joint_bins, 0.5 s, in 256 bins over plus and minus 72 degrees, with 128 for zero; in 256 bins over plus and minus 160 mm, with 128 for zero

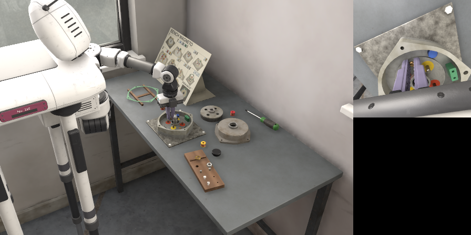R joints -74 107 88 126 76 82 -131, 621 63 42, 0 0 -100, 98 -18 0, 9. Torso joints 575. Base. Camera -118 -1211 1065, 42 70 -57, 85 -52 0

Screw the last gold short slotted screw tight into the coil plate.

129 119 123 128 133 137 232 0 128 128 128 128
